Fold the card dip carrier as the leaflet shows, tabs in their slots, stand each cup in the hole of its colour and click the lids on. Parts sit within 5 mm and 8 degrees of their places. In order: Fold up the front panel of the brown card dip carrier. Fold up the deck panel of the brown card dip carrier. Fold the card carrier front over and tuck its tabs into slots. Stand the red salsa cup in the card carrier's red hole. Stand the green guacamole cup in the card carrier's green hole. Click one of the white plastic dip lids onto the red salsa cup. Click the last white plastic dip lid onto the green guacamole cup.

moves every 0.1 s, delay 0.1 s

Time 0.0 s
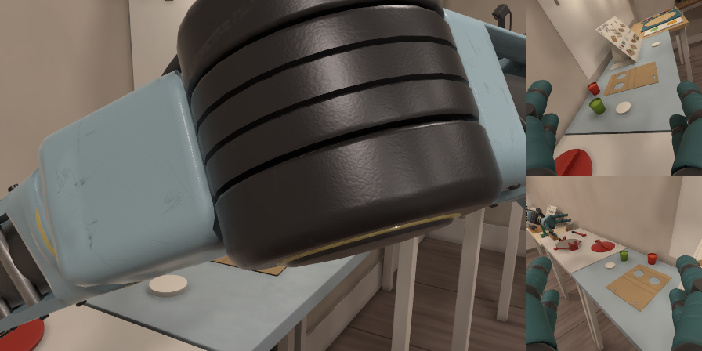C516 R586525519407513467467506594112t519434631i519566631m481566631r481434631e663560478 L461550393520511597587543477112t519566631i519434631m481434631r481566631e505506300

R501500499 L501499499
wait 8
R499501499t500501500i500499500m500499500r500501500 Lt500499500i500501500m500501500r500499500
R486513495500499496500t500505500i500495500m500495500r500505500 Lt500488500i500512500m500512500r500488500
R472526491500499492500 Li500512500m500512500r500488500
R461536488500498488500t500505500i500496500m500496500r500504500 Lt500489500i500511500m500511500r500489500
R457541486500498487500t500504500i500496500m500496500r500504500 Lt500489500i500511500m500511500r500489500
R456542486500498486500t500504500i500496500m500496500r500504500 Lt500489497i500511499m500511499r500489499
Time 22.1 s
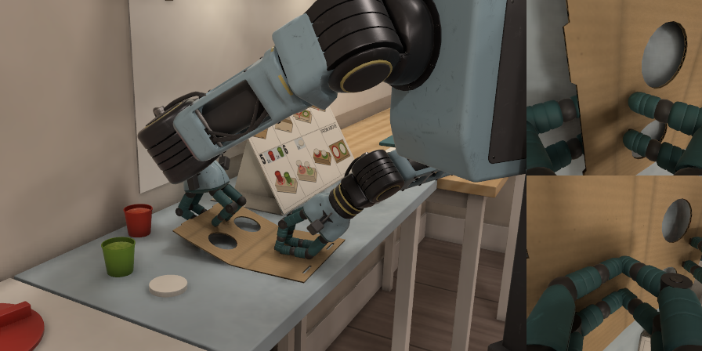C516 R512606499437570532437429531000t519502628i519510632m481510632r481502626e614556517 L478604517518598491587480455016t519517608i519484608m481485608r481516607e471543445

L502497499507500512500t500489492i500518485m500518484r500482486
L503497499507500513500r500488492
L503498499508500515500i500514487m500514487r500493497
L503498499509500517500i500513488
L503498498509500518500t500493494
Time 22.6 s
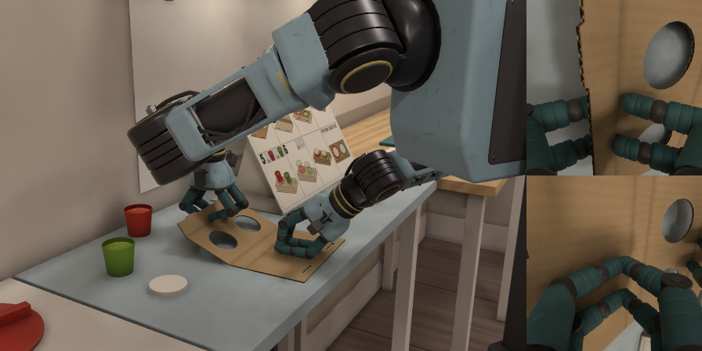C516 R512606499437570532437429531000t519502628i519510632m481510632r481502626e614556517 L477602517501600500589499454005t519512606i519490606m481490606r481506601e469543440

L503499498509500519500
L503499499510500520500
L502499499511500522500
L502498499511500522500
L502498499512500523500t500497496i500511489r500493495
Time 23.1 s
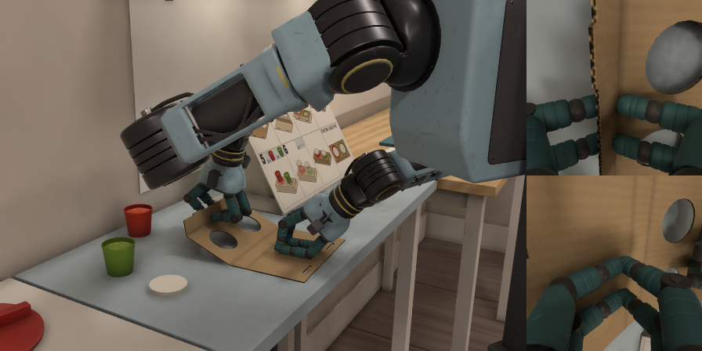C516 R513606499437571532437429531000t519502628i519510632m481510632r481502626e614556517 L477601517474596514585529457001t519509605i519492606m481492606r481506602e468544437

L502497499512500523500
L502497499512500523500m500511488
L502497499512500523500
L502497499511500523500
Lt500499498i500506495m500506494r500496497
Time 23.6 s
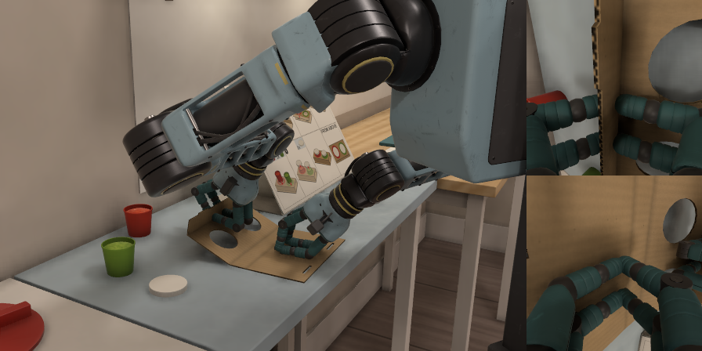C516 R513606499437570532437429531000t519502628i519510632m481510632r481502626e614556517 L476600518446580528571560464000t519508604i519492606m481492606r481507602e470546436

L501499500501500503500t500501500i500500499m500500499r500500499
L501501500494500491500t500502500i500498499m500498499r500502499e497494502
L501502499491500484500t500504500i500496499m500496499r500504500
L502502499489500482500t500502500i500500498m500500498r500502500
L503502499489500481500t500504500i500500498m500500498r500503501
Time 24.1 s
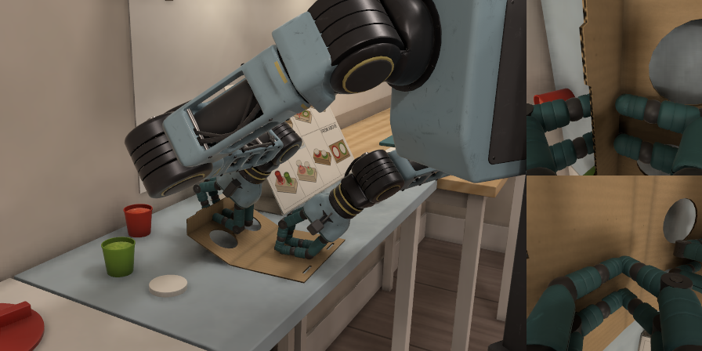C516 R513606499437570532437429531000t519502628i519510632m481510632r481502626e614556517 L476600517449582526573557463006t519509605i519487608m481487608r481509602e469545436

L503502498489500481500t500514502i500489499m500489499r500511504
L504504498489500480500t500518503i500486500m500486500r500513505
L504505498490500481500t500518503i500486500m500486500r500512505
L504505499490500481500t500513502i500490500m500490500r500508504
L504505498490500481500t500509502i500493501m500494501
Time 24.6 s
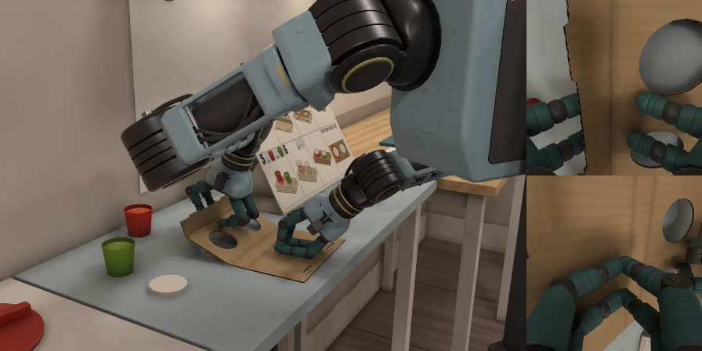C516 R513606499437570532437429531000t519502628i519510632m481510632r481502626e614556517 L478602517475596513585528456032t519525609i519476608m481476608r481522607e468544437

L505505498489500480500t500502501
L506505497489500480500t500500499i500493501
L506505497489500480500t500499499m500498500
L508504496490500481500i500501499m500502499r500497499
L508502496491500482500t500496499i500508497m500508497r500492497
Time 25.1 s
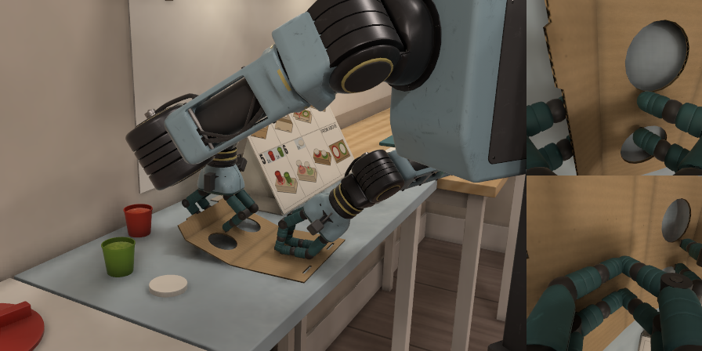C516 R513606499437570532437429531000t519502628i519510632m481510632r481502626e614556517 L481604515503600498589496454034t519525609i519475610m481475609r481525609e470544441

L509498495493500485500t500492496i500514493m500513493r500487493
L509495495494500489500t500488493i500519488m500519488r500483489
L509492495496500492500t500492495i500513491m500513491r500488492
L508490496497500494500t500493495i500510493m500510493r500490494
L507490496498500496500t500493494i500508495m500508495
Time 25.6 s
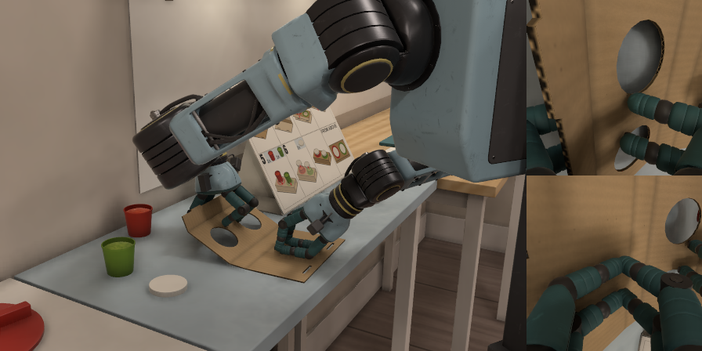C516 R513606499437570532437429531000t519502628i519510632m481510632r481502626e614556517 L484603513522597489586476456012t519516607i519488603m481488603r481512603e471544443

L506490496498500497500t500495495
L505490497i500505497m500505497
L505491497499500499500m500504498
L505491498499500499500t500491493i500510496m500510496r500487493
L504492498t500490493i500512494m500512494r500485493
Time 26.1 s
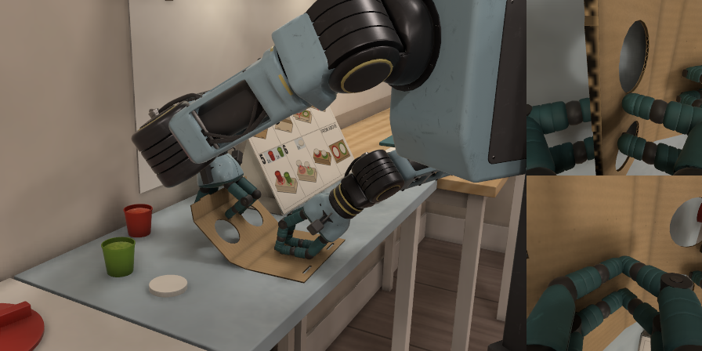C516 R513606499437570532437429531000t519502628i519510632m481510632r481502626e614556517 L486599512526596487585471457005t519513606i519491602m481491602r481510602e471544443

L504492498i500512493m500512493
L504493498t500493494i500512491m500512491r500486490e497496500
L504493498500500500500t500494495i500512490m500512490
L504493498r500485488
L506492497501500501500
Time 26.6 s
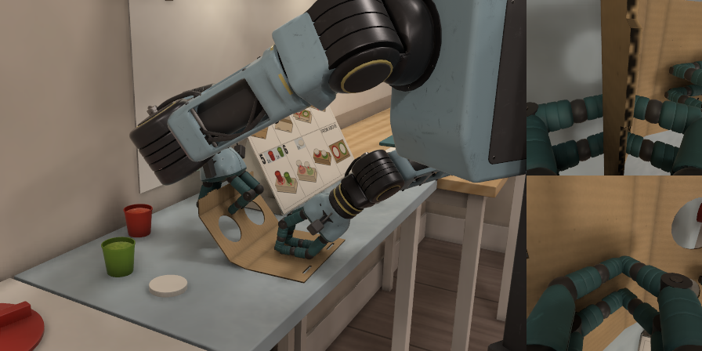C516 R513606499437570532437429531000t519502628i519510632m481510632r481502626e614556517 L488596511527595486585469457000t519510605i519494604m481493604r481509605e470543443

L512491494503501504500r500485487
L517491491504501507500t500494496
L521492489505500508500t500495496i500510491
L523495488505500509500t500495497
L524498487505500509500m500509492
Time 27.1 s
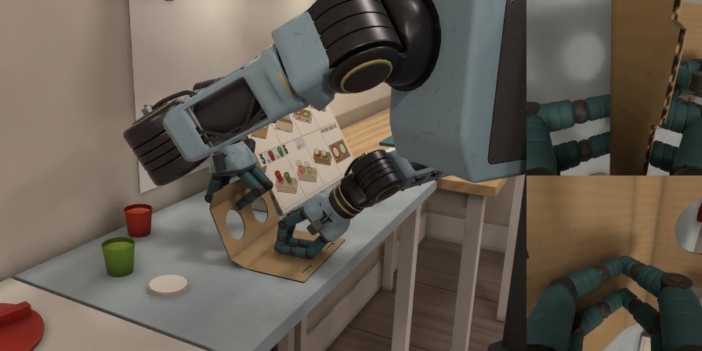C516 R513606499437570532437429531000t518502628i519510632m481510632r481502626e614556517 L493592509520597490587477456000t519509605i519495603m481494603r481508605e468543439

L520500489504501507500t500496497i500509493m500509493
L514501493i500508494r500487487
Lm500509494r500486486
L504501498r500486485
hold
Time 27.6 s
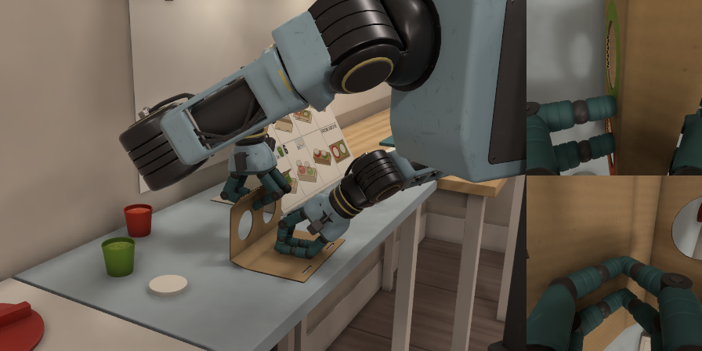C516 R513606499437571532437429531000t518502628i519510632m481510632r481502626e614556517 L499592506513599494588486455000t519509605i519495602m481495602r481508605e468543437

hold
L509502496501500502500r500486484
L515502492502500504500t500496497
L519500490502500505500
L518497491502501504500r500485483
L514492493i500509494m500509494r500485481
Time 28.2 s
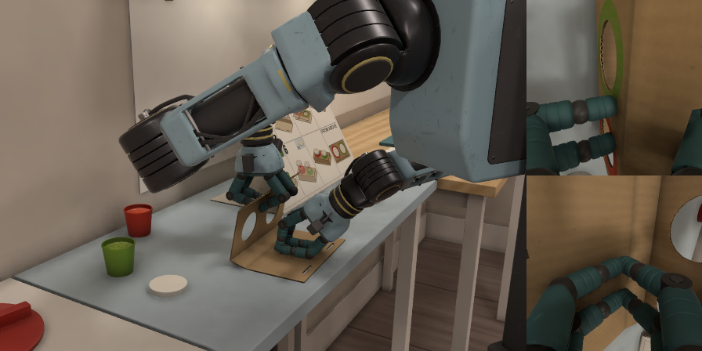C516 R513606499437571532437429531000t518502628i519510632m481510632r481502626e614556517 L502592504508600496589491455000t519509606i519495602m481494602r481508606e468544436

L511488494500501500500t500495496
L510486495499500498500
L511486495498500498500r500485480
L512488494498500497500i500509494r500485479
L512489494m500509495
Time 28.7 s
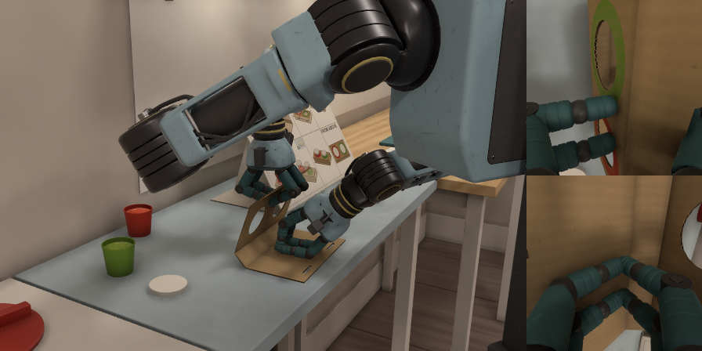C516 R513605499437570532437429531000t518502627i519510632m481510632r481502626e615556517 L506588502507600497589492455000t519510606i519494602m481494602r481508606e468544436

L510492495
Li500509495
Lr500484478
L503497499499501499500
Lr500484477
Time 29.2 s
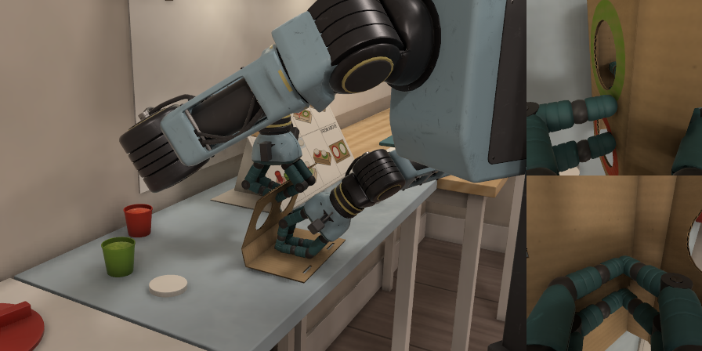C516 R513605499436570532437429531000t518502627i519510632m481510632r481502626e615556517 L508586501508600496589491455000t519510607i519494603m481494603r481508606e468544437

Lt500495496
hold
Rt500515490i500463474m500463474r500523483 L499498501t500498498i500506498m500506498r500487480
Rt500513493i500467479m500467479r500519487 L494498504t500501500i500502500m500502501r500489485
Rt500510495i500470482m500470482r500516490 L489497507498501498500i500501500m500501500r500494493
Rt500509496i500472484m500472484r500514492 L486497509t500499500i500500499m500500499r500499500
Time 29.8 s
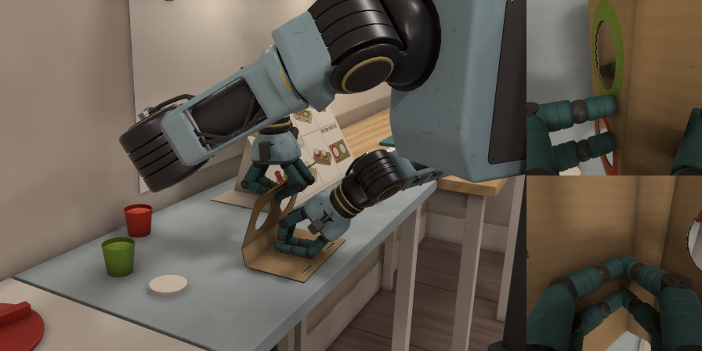C516 R513605499436570532437429531000t518502627i519510632m481510632r481502626e615556517 L507586502509600496589490455000t519510607i519494603m481493604r481508606e468543437

Rt500508496i500474486m500474486r500512493 L484498510499500498500t500501500i500498499m500498499r500502500
Rt500508496i500475486m500475486r500511493 L483500510499500498500t500504500i500497499m500497499r500505500
Rt500508496i500476487m500476487r500511494 L483502509t500502499i500499499m500499499r500502499
Ri500477488m500477488r500510495 L483504509499500498500t500503500i500498500m500498500r500503500
Rt500507497 L485503508t500507501i500491502m500491502r500509501
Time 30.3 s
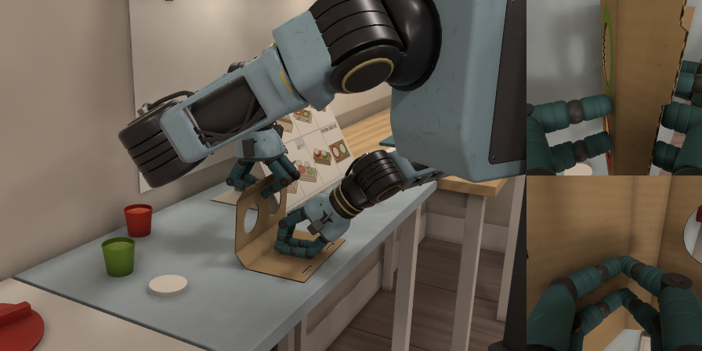C516 R513605499436570532437429531000t518501628i519510632m481510632r481501627e615556517 L500586505512599494588486455005t519513607i519491603m481490603r481511606e468542438

Ri500477489r500509495 L487499507499500498500t500508502i500490504m500490504r500509502
Ri500478489m500478489 L490492505t500509502i500488504m500488504r500510502
L493485504499500499500i500491504m500492504r500507502
Rt500506497 L495480503t500505502i500492504m500493504r500506503
L495478503499500499500r500504502e496488506
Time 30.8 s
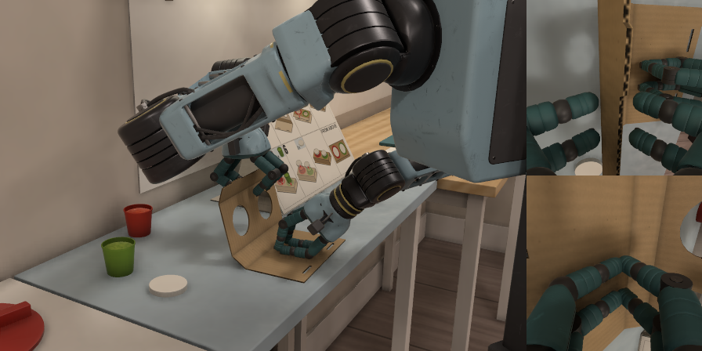C516 R513605499436570532437429531000t518501628i519511632m481510632r481501627e615556517 L495583508515599493588484455029t519523609i519478608m481478608r481523609e467540439

R500504501 L494478504t500504503i500495503m500495503r500504503e495485506
L491481505499500499500i500497502
L489484506499500499500t500504504i500495504m500495504r500505504
L487486507e495485506
R500499501 L484487508499500498500t500507505i500492506m500492506r500508506e495484506
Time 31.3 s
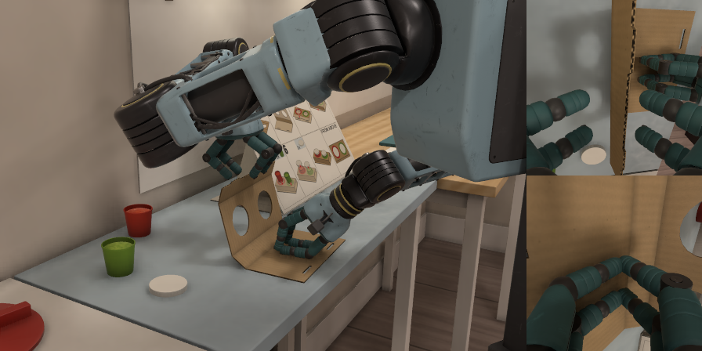C516 R513605499436570532437429531000t518501628i519511632m481510632r481501627e615556517 L492575510516598492587482455041t519529613i519471613m481472613r481528613e465535442

R500490501m500479489 L482489510499500498500t500506504
R507485497 L479492511499500497500t500509508i500491508m500491508r500509508
R520486488m500479489 L477494512498500496500
R533492481501501501500r500509495e520503502 L477496512498500496500t500507510i500493511m500493511r500507511
R540497477e524505500 L478498512497500496500r500505508
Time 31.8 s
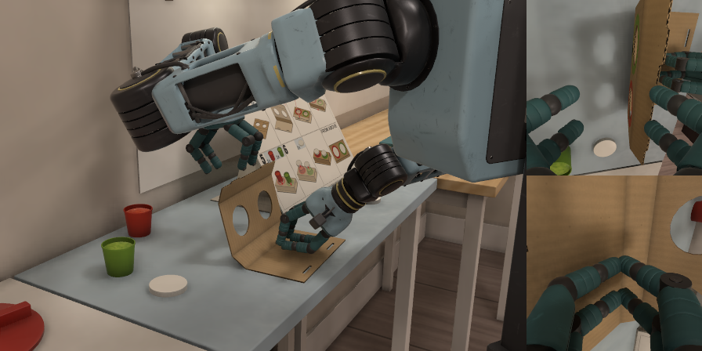C516 R516602498436570532437428531000t518500629i519510632m481510632r481501627e618556518 L483572514521597489587477456062t519539623i519461622m481461622r481539622e465531445

R535502480500502500500e521505499 L481502511498500496500t500506507i500493508m500493508r500508508
R523507487 L484507509498500495500t500505504
R511511494 L488512507498500495500t500508502i500492502m500491502r500508502
R504513497500500500500t500501500i500488495m500488495r500501500 L491515505498500495500
R502511499t500498501i500493497m500493497r500496502 L494514503498500497500
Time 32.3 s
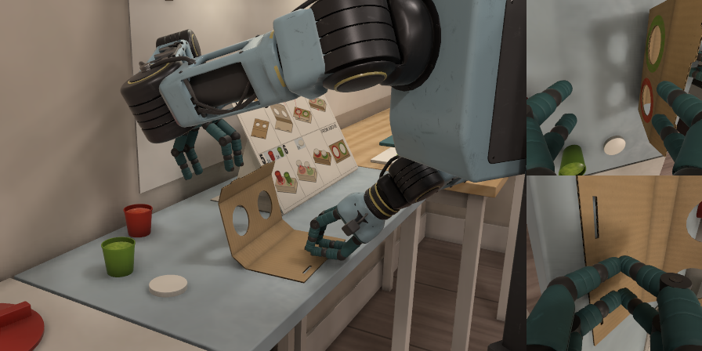C516 R526604492436569533438428532000t518500629i519510632m481510632r481500627e624558517 L476574518528595486584468457082t519550631i519451631m481451631r481549631e467530450

Rt500498500m500494497 Lm500498500
Ri500493497
Rt500502499i500486494m500487494r500503499 L501501499500500500500i500499500
Rt500506497i500480490m500480490r500509495
Rt500507497i500479489r500510495
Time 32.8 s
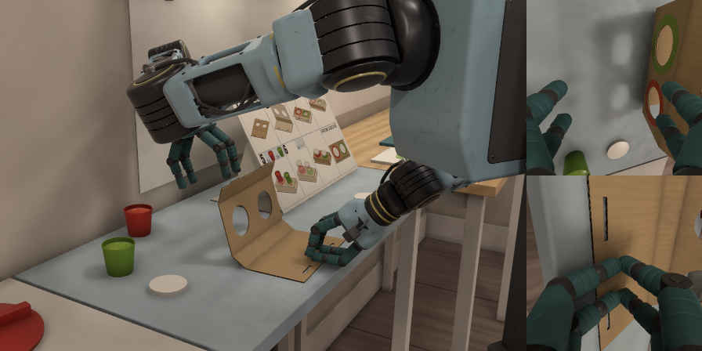C516 R526605492436569533438428531000t518500628i519511632m481510632r481499628e624559517 L474577518531594484584466457087t519552631i519449631m481448631r481551631e468531451

Rm500480489 L502499499t500504500i500496500m500497500r500504500
L507499496
R501502500i500479489m500479489r500510495 L513500493t500505500i500494500m500495500r500506500
L518500491t500504500m500495500r500505500
L520500489t500505500i500494500m500494500r500506500
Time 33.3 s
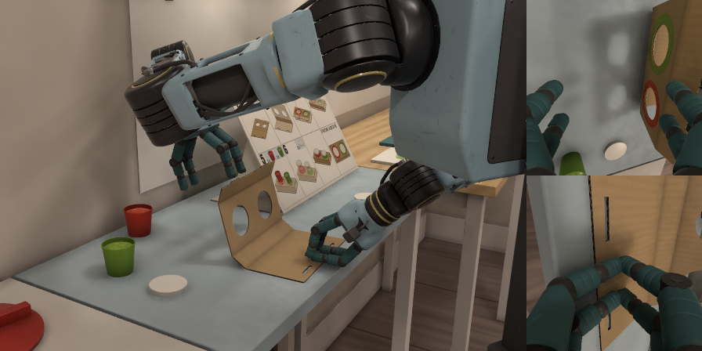C516 R526605492436569533438428531000t518501628i519510632m481509632r481500627e624559517 L478577517530594485584466457098t519557631i519443631m481443631r481557631e467532449

L521500489t500504500m500495500
L521501489t500505500i500495500m500495500r500505500
L522502488r500505500
L522502488t500504500i500496500m500496500r500506500
L522502488
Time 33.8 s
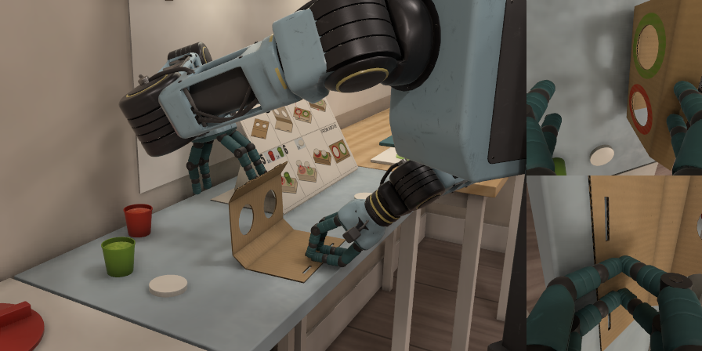C516 R526606492436569533438428531000t518501628i519510632m481509632r481500627e624559517 L486578513530594485584466457111t519564631i519436631m481436631r481565631e466534445

L522503488t500502500i500498500m500498500r500503500
L522505488
L522506488
L521507488
L521508489
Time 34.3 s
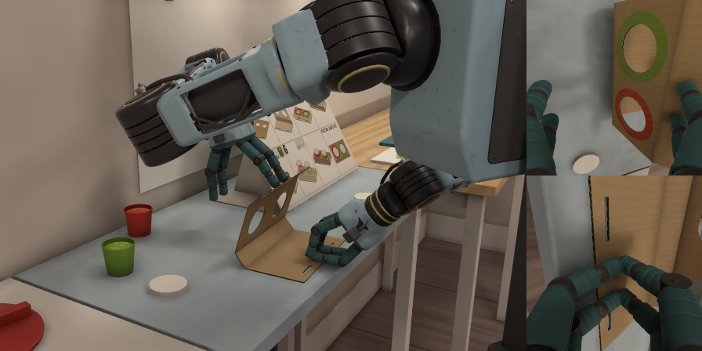C516 R526606492436569533438428531000t518501628i519510632m481509632r481500627e624559517 L495580508530594485584466457112t519566631i519434631m481434631r481568631e466537441

L519508490
L518509491r500499499
L516509491
R501500500 L515509492
R501493500 L513509493r500499500e500502497
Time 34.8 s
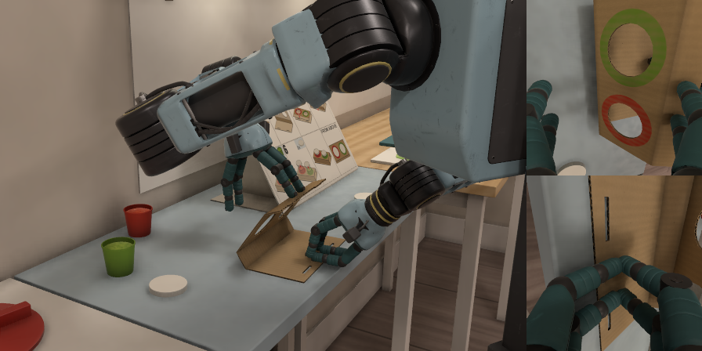C516 R526605492436569533438428531000t518501628i519510632m481509632r481500627e624559517 L502584504530594484584466457112t519566631i519434631m481434631r481567630e467539439

R502485500 L511509494500500499500
R512484499500500499500t500507497 L509509494499500499500r500499501
R525489496499500498500 L509509495499500498500
R535495495498500497500e523494507 L509510495498500498500
R536498495498500496500 L509512495498500497500
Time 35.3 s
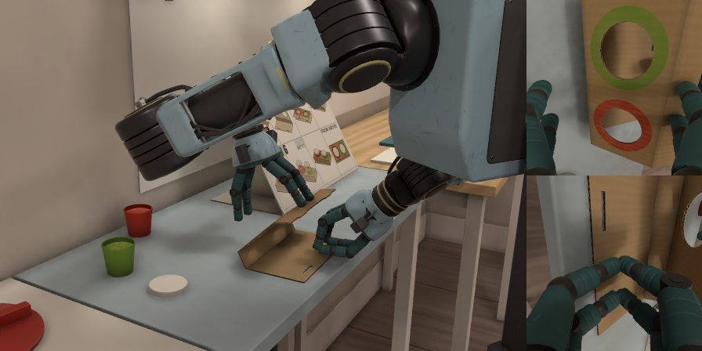C516 R532601491437571532437430532000t518500629i519510632m481509632r481499628e629557518 L505587503533593483583463457112t519566631i519434631m481434631r481567631e467541438

R527499497 L508514496498500496500
L507515496498500496500t500499501i500501501m500501501r500498501
Rt500505498i500483492m500484492r500507497 L507514496499500497500t500494502i500509503m500509503r500490503
Rt500498500i500493497m500494497r500497501 L507512496t500488504i500517505m500517505r500482505
L507509496t500485503i500521504m500521504r500478505
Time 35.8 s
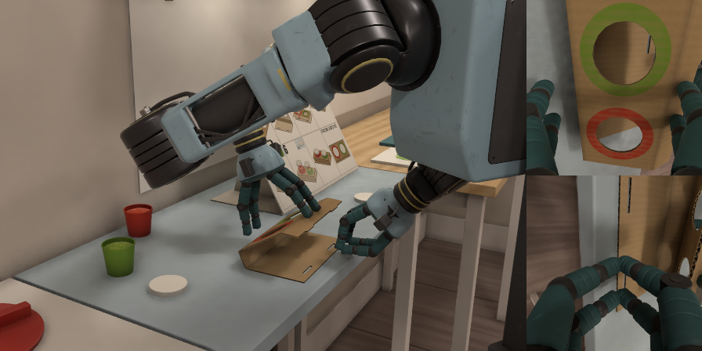C516 R539601491439573531435432533000t518499629i519510632m481509632r481498628e633556520 L508593501537591481581458458105t519562633i519441634m481441634r481562633e468543438

Ri500494497m500495497 L507507496501500502500t500492502i500511502m500511502r500487503
L508506496502500504500t500501499i500498499m500500499r500499500
L508505495503500504500t500502499i500498499m500499499r500499500
R501499499 L507504496503500505500t500500499i500499499m500500499r500498500
Rt500500501 L506504496503500505500t500497500i500504500m500503500r500494500
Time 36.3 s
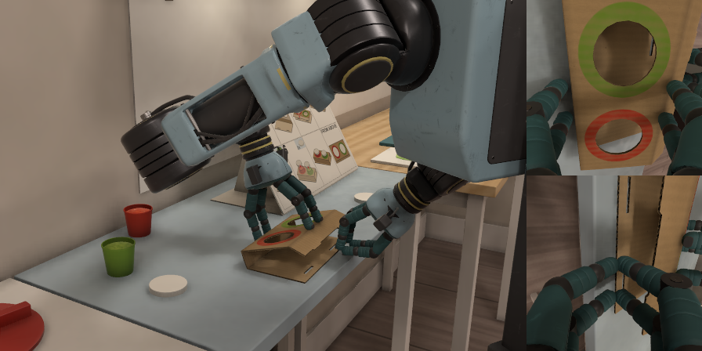C516 R539601491439573531435432533000t518497629i519510632m481508631r481495629e633556520 L511595500534593483582462458092t519557633i519448634m481448634r481554634e469544437

L504505498503500506500t500496500i500506500m500505500r500492500
R500500500 L503505498504500506500t500497500i500504500r500494500
R497504502m500496499 L502506499504500507500t500495500i500508500m500508500r500490501
R493508504 L502506499504500507500t500495500i500508500m500509500r500490501
R490511505t500501499 L501506499504500508500t500492500i500511499m500512499r500486500
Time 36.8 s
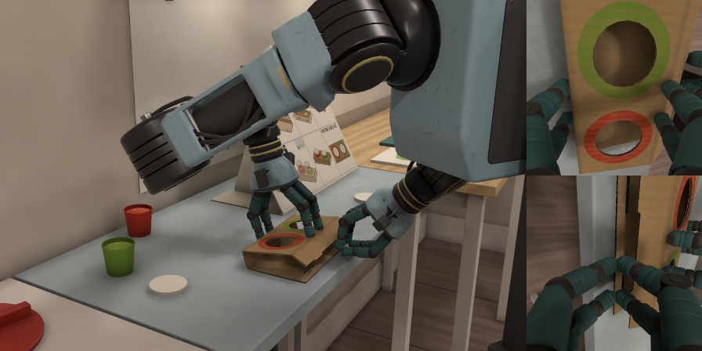C516 R538602491439573531435432533000t518496630i519509631m481508631r481494629e632556520 L512598500525596487585472456079t519550633i519455634m481454634r481548634e469544436

R489511506 L501505499504500507500t500492500i500511499m500512499r500486499
R489508506m500498499r500502499 L501504499503500505500t500493500i500511499m500512499r500487499
R489504506500500501500t500501499i500496498 Lt500493499i500512498m500513498r500487498
R490502505 L502501499t500492498i500513497m500513497r500488497
R489502506501500501500t500501499i500498499 Lt500506498i500491498m500491498r500510498
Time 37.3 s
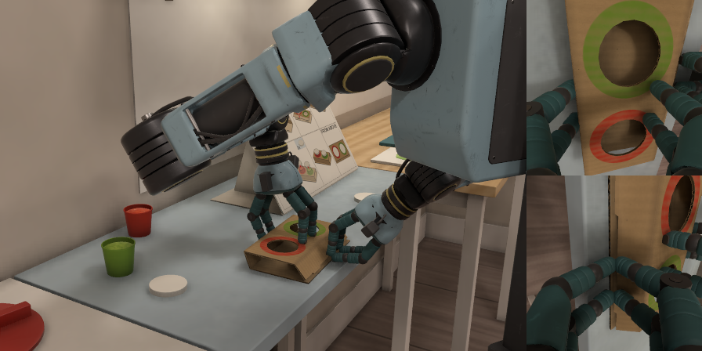C516 R534605493439573531435431533000t518494630i519506630m481505629r481493630e630557519 L511599500519598490587479455061t519538632i519461633m481460632r481537632e469544436

R488502507501500501500m500499500 Li500489498m500490498r500513498
R488502507t500507499i500496499m500497499r500506498 Li500489498m500490498r500516498
R492502504t500508499i500494498m500495498r500507498 Lr500508499
Lr500501500
Lt500501500i500504500m500505501
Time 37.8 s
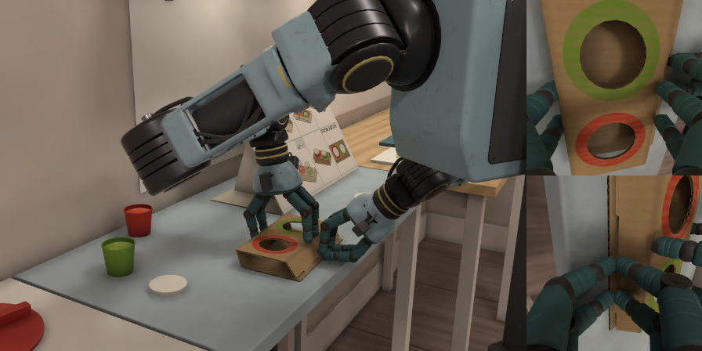C516 R531605495439572532436431532000t518496631i519508630m481506630r481494630e628557519 L511599500518598491587479455086t519547631i519445629m481444629r481550631e469545436

Ri500492497 Li500506501m500508502
R500500500t500507497m500493497 L500500500500500500500i500508501m500510502
Rr500507497 Li500510502m500512502r500499500
Li500510502m500512502
Ri500491497r500507498 Li500510501m500512502
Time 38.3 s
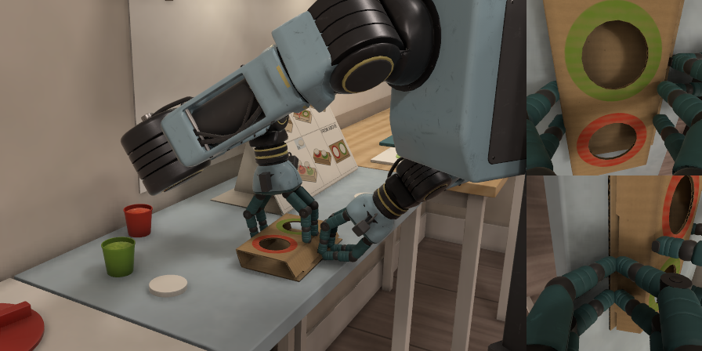C516 R531605495438572532436431532000t518496631i519508630m481506630r481494630e628557519 L511599500518598491587480455082t519547631i519449630m481448630r481548631e469544436

R500500500 Li500509501m500512502
Li500509501
Rt500508497 Li500509501m500511501
Rr500507497 Li500509501m500511501
Lm500512501
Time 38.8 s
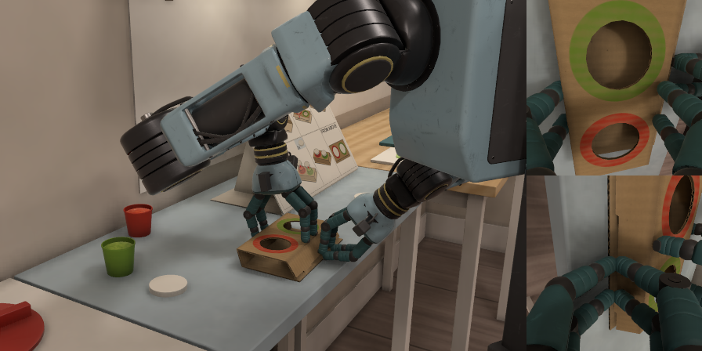C516 R531605494438572532436431532000t518496631i519507631m481506630r481494631e628557519 L510599500518598491587480455080t519547631i519451631m481451631r481548631e468544436

Li500509501
hold
Lm500512501
R499501501500500499500
R497501502499500497500 L504500498499500498500
R496501503497500495500 L504499498i500508501
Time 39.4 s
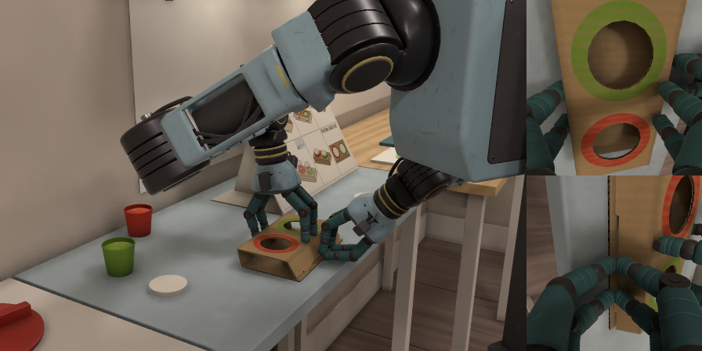C516 R531605494439573531435431532000t518496631i519507631m481506630r481494631e628557519 L510599500518598491587480455079t519548631i519452631m481452631r481548631e468544436

R495502503497501494500 L503499498499500497500
R494502504496501494500 L503499498499500497500m500512500
R493503505497501494500 L503500499498500497500i500509501m500513500
R492504505496500493500 L503500499498500497500
R492504506497500493500 L503500499498501497500i500510501
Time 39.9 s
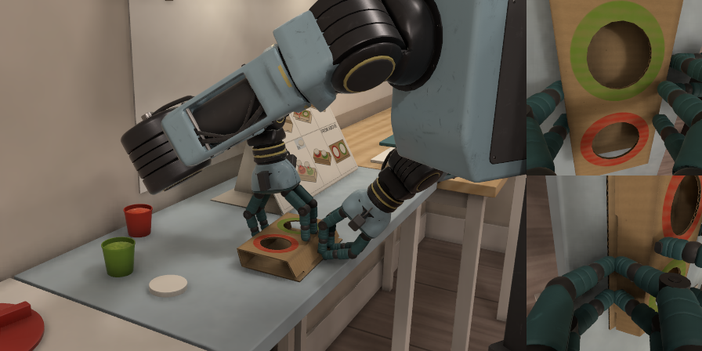C516 R531604495445579528430438536000t518495632i519506630m481505630r481494631e625556520 L511598500520597490587478456080t519548631i519451631m481451631r481548631e469544436

R492505506497501494500 L503500499499501497500m500514500
Rm500494498 Li500511501m500515500
L504500498499500498500
Li500512501m500516500
hold
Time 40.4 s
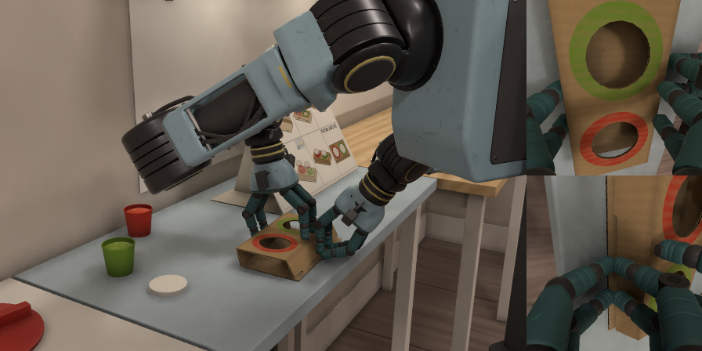C516 R530604495450583525426444538000t518494632i519505630m481504629r481493631e623555520 L510598500522597489586476456080t519548631i519451631m481450631r481548631e469544436

Lm500517500
Li500513500
L505501497m500518500
L506501497
L507501496i500513500
L508501496m500519500
L509501495i500514501m500519501
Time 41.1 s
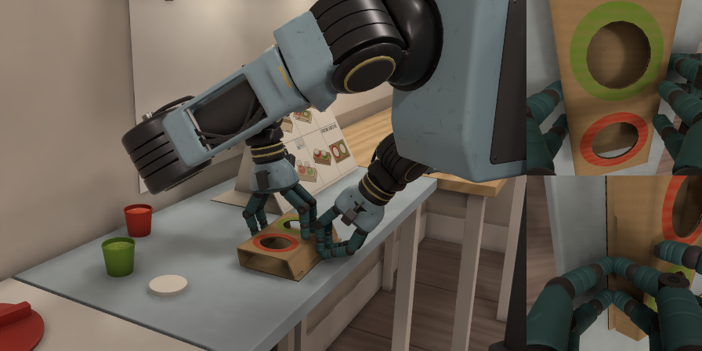C516 R530604495450583525426444538000t518494632i519505629m481504629r481493631e623555520 L511598500521597489587476456080t519548631i519451631m481450630r481548631e469544436

L509501495i500515501m500520501
Lm500521501
Li500517501
Li500518501m500524500
Lm500525500
